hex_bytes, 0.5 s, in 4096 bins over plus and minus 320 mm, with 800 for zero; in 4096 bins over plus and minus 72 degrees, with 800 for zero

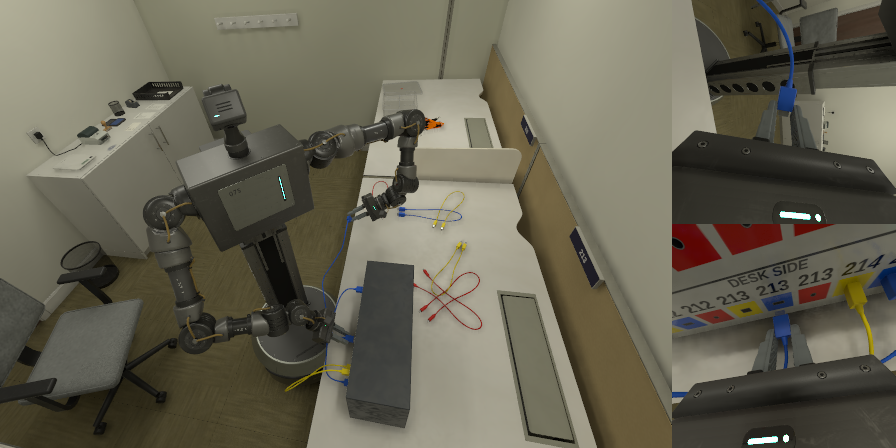R -63 1085 503, 71 69 -13, -19 0 -98, 20. L -15 959 994, -92 37 -14, -39 -86 34, 20. Base. Camera 1127, -6 71 70, 100 9 0

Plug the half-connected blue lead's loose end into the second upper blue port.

83480383C800800800FFF800800800800800800FFF800800800
